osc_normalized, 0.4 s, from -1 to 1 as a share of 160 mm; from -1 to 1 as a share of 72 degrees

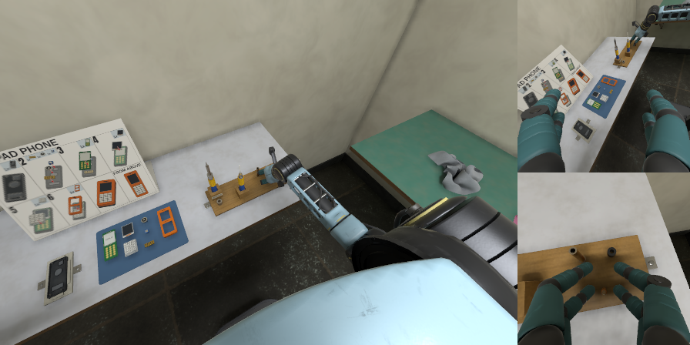R 530 -311 46, 53 -9 -84, -16 -99 0, 27, tips 19 -22 131, 19 21 131, -19 22 131, -19 -21 131. L 321 366 367, 56 -62 -55, -82 -50 -27, 112, tips 19 66 131, 19 -66 131, -19 -66 131, -19 66 131. Base. Head -28 52. Camera 118 -35 704, 54 -29 -79, -48 -88 0

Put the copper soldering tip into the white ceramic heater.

[-0.001, 0.000, -0.003, -0.001, 0.002, 0.000, 0.51, 0.000, -0.012, 0.010, 0.000, 0.019, 0.008, 0.000, 0.019, 0.011, 0.000, -0.024, 0.005, 0.000, 0.000, 0.000, 0.000, 0.000, 0.000, -1.00, 0.000, 0.000, 0.000, 0.000, 0.000, 0.000, 0.000, 0.000, 0.000, 0.000, 0.000, 0.000, 0.000, 0.000, 0.000, 0.000, 0.000]
